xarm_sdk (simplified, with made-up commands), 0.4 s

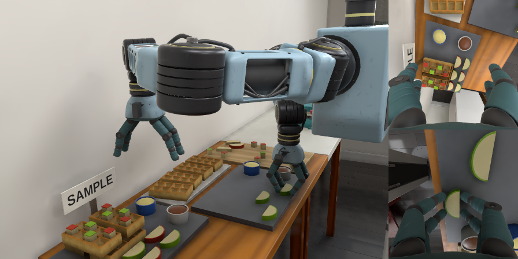R 211 -13 881, -1 0 -100, 100 7 -1, 25, tips 19 -21 131, 19 21 131, -19 21 131, -19 -21 131. L 416 328 1061, 0 0 -100, -95 -32 0, 112, tips 19 71 128, 19 -71 128, -19 -71 128, -19 71 128. Base. Camera -127 889 1331, 57 -78 -28, -81 -58 -4
right.set_servo_cartesian([211.4, -13.2, 881.5, -179.7, 0.1, 93.8])
right.set_gripper_position(190)
right.move_thumb(18.6, -20.6, 130.7)
right.move_index(18.6, 20.6, 131.0)
right.move_middle(-18.6, 21.4, 130.8)
right.move_ring(-18.6, -20.9, 130.8)
left.set_servo_cartesian([416.4, 328.3, 1060.6, 179.7, -0.1, -71.2])
left.set_gripper_position(850)
left.move_thumb(18.6, 71.1, 128.2)
left.move_index(18.6, -70.8, 128.5)
left.move_middle(-18.6, -70.8, 128.5)
left.move_ring(-18.6, 70.6, 128.4)
base.move(0.0, 0.0, 0.0)

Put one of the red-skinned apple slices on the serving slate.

right.set_servo_cartesian([213.2, -13.4, 888.2, -179.7, 0.1, 93.8])
right.set_gripper_position(230)
right.move_thumb(18.6, -22.9, 130.7)
right.move_index(18.6, 22.9, 131.0)
right.move_middle(-18.6, 23.3, 130.9)
right.move_ring(-18.6, -22.8, 130.9)
left.set_servo_cartesian([416.5, 328.4, 1060.6, 179.7, -0.1, -71.2])
left.move_thumb(18.6, 71.2, 127.7)
left.move_index(18.6, -70.4, 128.2)
left.move_middle(-18.6, -70.4, 128.2)
left.move_ring(-18.6, 71.0, 127.8)
base.move(-0.2, -0.2, 0.0)
